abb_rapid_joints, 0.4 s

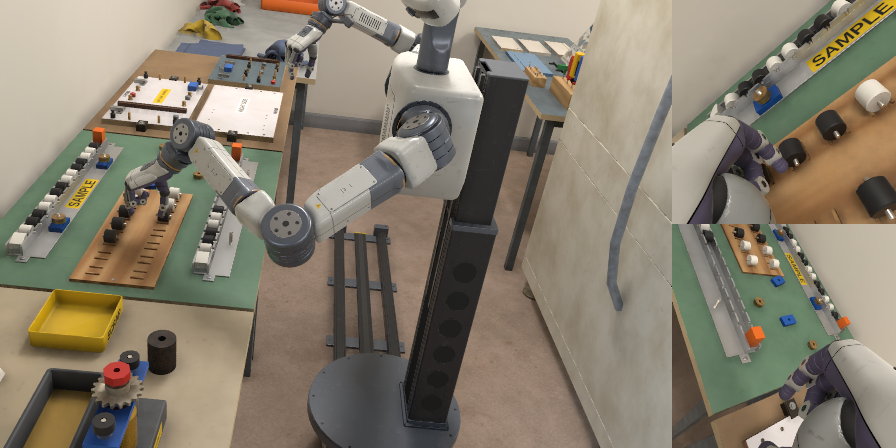R joints 102 107 -80 117 114 -78 -27, 355 -440 225, 0 0 -100, 77 64 0, 25, tips 15 19 124, 15 75 125, 6 43 74, -10 40 66, -21 39 59. L joints 57 33 -52 93 36 -82 45, 651 169 58, 0 0 -100, -100 0 0, 33, tips 15 -14 124, 15 -79 126, 6 -44 74, -10 -40 66, -21 -39 59. Torso joints 672. Base. Camera 301 1512 813, -5 -88 -48, -99 -1 12
T_ROB_R: MoveAbsJ [102.4,107.3,-79.6,117.3,114.4,-78.5,-27.4], vmax, fine, tool0;
T_ROB_R: g_MoveTo 24.7;
T_ROB_R: Set_thumb [14.6,19.4,124.0];
T_ROB_R: Set_index [15.3,74.8,125.3];
T_ROB_R: Set_middle [6.3,43.3,73.9];
T_ROB_R: Set_ring [-9.8,40.5,66.0];
T_ROB_R: Set_little [-21.2,38.7,59.2];
T_ROB_L: MoveAbsJ [57.0,32.7,-52.3,93.1,35.9,-81.6,44.7], vmax, fine, tool0;
T_ROB_L: g_MoveTo 32.6;
T_ROB_L: Set_thumb [15.3,-13.7,124.4];
T_ROB_L: Set_index [15.4,-78.9,125.7];
T_ROB_L: Set_middle [5.8,-43.7,74.1];
T_ROB_L: Set_ring [-9.7,-40.4,65.7];
T_ROB_L: Set_little [-21.0,-38.9,59.1];
Set_torso [672.5];
Set_base [0.0,0.0,0.0];

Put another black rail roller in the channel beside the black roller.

T_ROB_R: MoveAbsJ [102.4,107.4,-79.6,117.3,114.4,-78.5,-27.5], vmax, fine, tool0;
T_ROB_R: Set_thumb [14.3,20.0,124.8];
T_ROB_R: Set_middle [6.3,43.7,73.7];
T_ROB_R: Set_ring [-9.9,40.5,66.2];
T_ROB_R: Set_little [-20.8,38.8,59.2];
T_ROB_L: MoveAbsJ [60.4,32.3,-51.7,77.7,39.9,-72.4,34.2], vmax, fine, tool0;
T_ROB_L: g_MoveTo 32.4;
T_ROB_L: Set_thumb [15.3,-13.7,124.5];
T_ROB_L: Set_middle [5.7,-43.5,73.8];
T_ROB_L: Set_ring [-9.8,-40.5,65.2];
T_ROB_L: Set_little [-20.7,-38.9,59.1];
